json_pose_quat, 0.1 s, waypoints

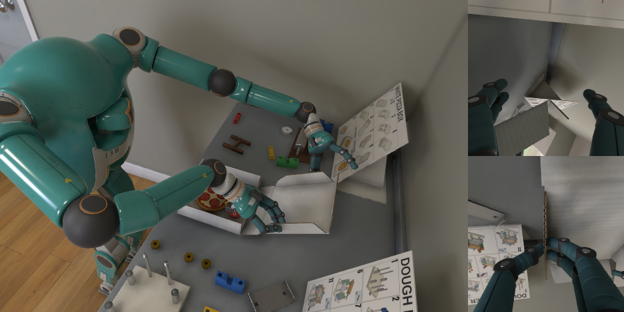R 669 -61 108, 80 7 -60, -6 100 4, 0, tips 0 -9 145, 12 8 146, -12 6 147. L 792 175 126, 61 -70 -37, 54 1 84, 120, tips 0 69 146, 12 -68 146, -12 -68 146. Base. Camera 678 -566 798, -21 70 -68, 94 34 7
{"right": {"position": [0.669, -0.061, 0.108], "rotation": [0.448, -0.018, 0.893, 0.031], "gripper": 0.000, "thumb": [0.000, -0.009, 0.145], "index": [0.012, 0.008, 0.146], "middle": [-0.012, 0.006, 0.147]}, "left": {"position": [0.792, 0.175, 0.126], "rotation": [0.553, 0.697, 0.448, 0.080], "gripper": 0.120, "thumb": [0.000, 0.069, 0.146], "index": [0.012, -0.068, 0.146], "middle": [-0.012, -0.068, 0.146]}, "base": [0.000, 0.000, 0.000]}

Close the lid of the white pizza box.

{"right": {"position": [0.661, -0.061, 0.116], "rotation": [0.476, -0.019, 0.879, 0.032], "thumb": [0.000, 0.001, 0.141], "index": [0.012, 0.002, 0.144], "middle": [-0.012, -0.001, 0.144]}, "left": {"position": [0.792, 0.164, 0.126], "gripper": 0.121, "thumb": [0.000, 0.070, 0.145], "index": [0.012, -0.067, 0.147]}, "base": [0.001, 0.000, 0.000]}
